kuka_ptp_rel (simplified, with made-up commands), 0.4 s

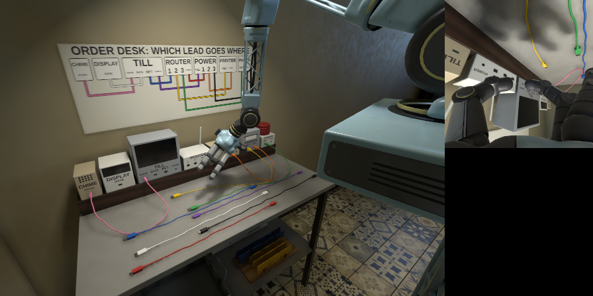R joints 8 57 -3 116 -53 -37 -84, 729 5 940, 52 37 -77, -63 77 -5, 21, tips 0 -23 158, 30 125 156, 0 21 160, -30 119 162. Torso joints 735. Base. Camera 67 530 1366, 68 -62 -40, -68 -73 -2

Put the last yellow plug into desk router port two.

PTP_REL {A1 -2.57, A2 0.29, A3 1.67, A4 -6.53, A5 -24.00, A6 6.73, A7 14.46}
GRIP(21.1)
SET_torso({t1 -1.0})
